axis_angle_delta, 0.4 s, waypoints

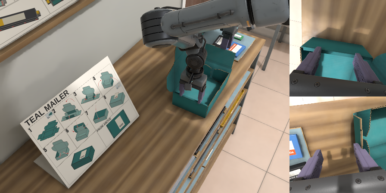R 309 -264 968, -1 26 -96, -3 96 26, 71. L 310 86 940, 0 0 -100, 100 2 0, 74. Base. Camera -25 941 1872, 38 -58 -72, -84 -55 -1

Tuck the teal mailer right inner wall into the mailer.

right position: -0.2 5.5 0.0; rotation: 0.99 0.10 0.00 4.1; gripper: 8.0
left position: 0.0 0.1 -0.6; rotation: -0.21 0.47 0.86 0.3; gripper: 7.4
base: 0.0 0.0 0.0
